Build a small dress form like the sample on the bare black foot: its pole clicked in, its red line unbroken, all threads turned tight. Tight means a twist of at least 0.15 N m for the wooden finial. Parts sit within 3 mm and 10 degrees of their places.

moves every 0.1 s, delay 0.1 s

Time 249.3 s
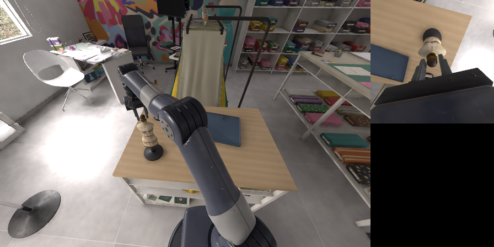C546 R447616373500600500419500442034e501557308 E506545

R501499499500447500500
R501499499500446501500
R501499499499446501500
R501499499499446500500
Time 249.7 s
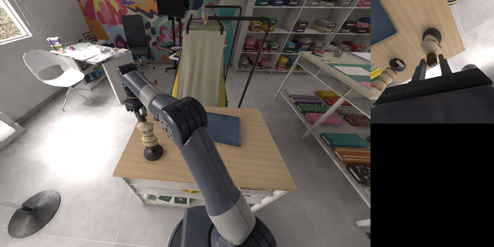C546 R447616373500600500487499401034e501557308 E506545

R501499499500446500500
R501499499500446501500
R501499499500447501500
R501499499500446500500
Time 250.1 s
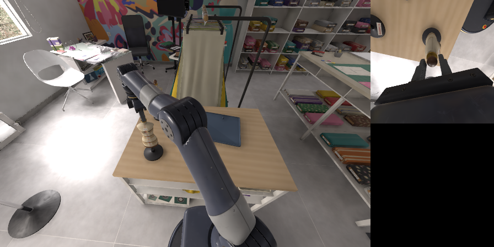C546 R447616373500600500563500422034e501557308 E506545

R501499499500446500500
R501499499500446501500
R501499500500447501500
R501499499500450500500
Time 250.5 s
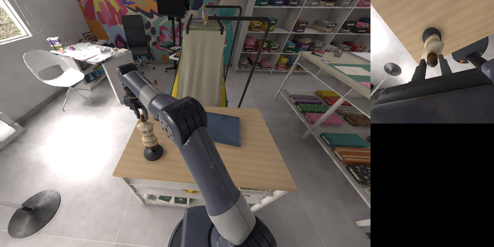C546 R447616373500600500600500493034e501557308 E506545

R501500499500469500500
R501499499500489500500
hold
hold
